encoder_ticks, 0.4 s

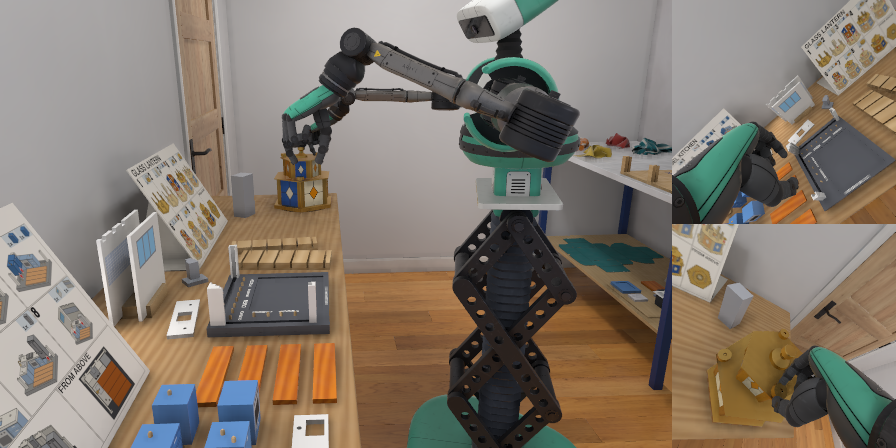R joints 78 64 -74 78 70 -56 22, 602 -424 193, 1 0 -100, 100 -10 1, 7, tips 15 31 124, 16 63 125, 6 44 68, -10 40 60, -21 40 54. L joints 110 100 -86 117 82 -79 25, 398 447 333, -1 0 -100, -99 -15 1, 19, tips 15 -23 124, 15 -70 125, 7 -44 74, -10 -40 66, -21 -39 59. Torso joints 365. Base. Camera 117 1422 513, 22 -93 -30, -98 -22 -2
2931,2777,1203,2931,2849,1406,2298,7,15,31,124,16,63,125,6,44,68,-10,40,60,-21,40,54,3301,3185,1074,3377,2980,1154,2334,19,15,-23,124,15,-70,125,7,-44,74,-10,-40,66,-21,-39,59,365,0,0,2048

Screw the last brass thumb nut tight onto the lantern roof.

2958,2769,1164,2959,2753,1360,2498,0,18,60,111,21,34,112,6,44,63,-10,41,57,-21,41,51,3301,3186,1074,3378,2980,1154,2334,19,15,-23,124,15,-70,125,7,-44,75,-10,-40,66,-21,-39,59,365,0,0,2048
